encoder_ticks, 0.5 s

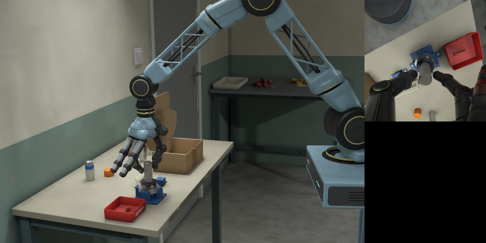R joints -9 31 -11 102 7 48 -54, 722 9 124, 1 0 -100, 66 76 0, 35, tips 0 -30 175, 30 123 159, 0 28 178, -30 119 162. Torso joints 468. Camera 410 1444 641, 13 -96 -24, -99 -12 -3
1945,2397,1925,3204,2129,2594,1433,35,0,-30,175,30,123,159,0,28,178,-30,119,162,468

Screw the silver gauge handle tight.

2060,2395,2076,3201,2029,2598,878,35,0,-30,175,30,125,157,0,27,178,-30,124,157,468
